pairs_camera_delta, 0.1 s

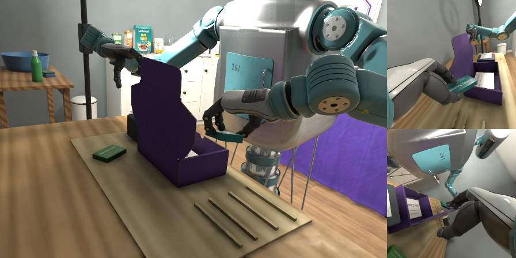R -191 -152 850, 21 92 -34, 87 -34 -37, 70, tips 15 5 125, 21 89 126, 4 89 125. L 70 4 580, -21 61 77, 92 39 -6, 28, tips 17 -23 124, 21 -60 123, 3 -73 126. Base. Camera 383, 8 -94 -34

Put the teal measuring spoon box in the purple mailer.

R: position x=+0 y=+0 z=+0 rotation rx=+0.1 ry=+0.0 rz=+0.0 grip=+1 thumb thumb_x=+0 thumb_y=+0 thumb_z=+0 index index_x=+0 index_y=+0 index_z=+0 middle middle_x=+0 middle_y=+0 middle_z=+0 | L: position x=-10 y=-9 z=+51 rotation rx=+3.5 ry=+0.1 rz=-2.5 grip=-15 thumb thumb_x=-1 thumb_y=-19 thumb_z=-5 index index_x=+0 index_y=+1 index_z=+0 middle middle_x=+2 middle_y=+17 middle_z=-6 | base forward=+0 left=+0 turn_left=+0.0
